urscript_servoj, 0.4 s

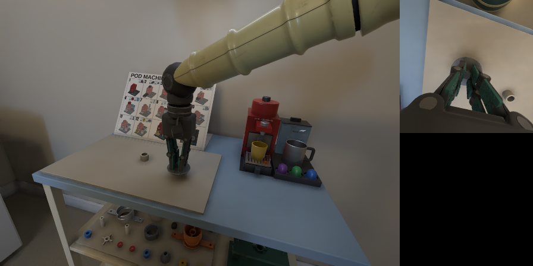R joints 116 32 55 107 -74 -66 66, 716 -92 58, 1 -1 -100, 3 100 -1, 13. Torso joints 549. Camera 280 -238 341, 91 18 -38, 22 -97 7
servoj([2.0234, 0.5635, 0.9676, 1.8601, -1.2885, -1.1487, 1.1548])
rq_move(224)
set_torso([0.549])

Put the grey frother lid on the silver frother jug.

servoj([2.0747, 0.7141, 0.9357, 1.8939, -1.2927, -1.1960, 1.0414])
rq_move(240)
